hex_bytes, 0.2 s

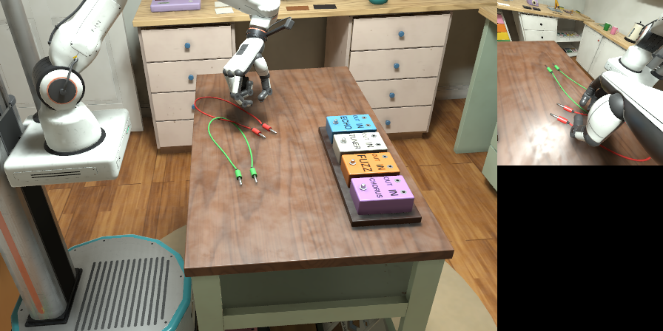R -1 669 1292, 22 95 -23, -77 2 -64, 11, tips 24 43 155, 25 90 156, 9 62 105, -14 57 94, -30 56 84. Camera 1605, -2 57 82, 100 3 0

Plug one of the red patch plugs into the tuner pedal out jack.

79E7958A67A990A83AEB1800800800800800800800800800800800800800800800
